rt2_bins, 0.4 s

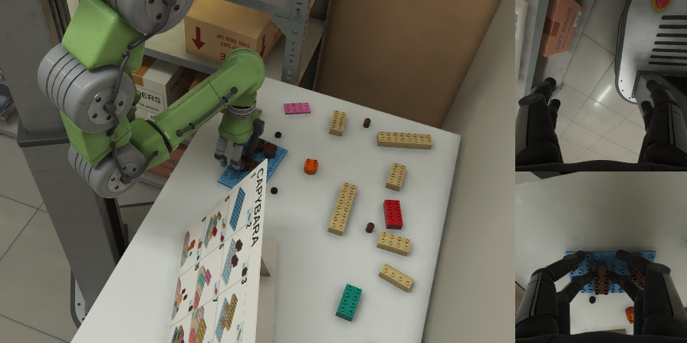R 244 -86 837, -1 0 -100, 61 79 0, 43, tips 18 -30 147, 18 29 147, -18 18 145, -18 -18 145. L -26 261 485, -8 13 -99, 0 -99 -13, 126, tips 18 74 147, 18 -74 147, -18 -74 147, -18 74 147. Base. Camera 85 -873 1815, 16 59 -79, 98 -18 6

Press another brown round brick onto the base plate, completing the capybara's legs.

0 128 128 134 128 127 128 162 128 126 128 128 130 128 128 139 132 128 116 132 128 128 128 128 128 128 0 128 128 128 128 128 128 128 128 128 128 128 128 128 128 128
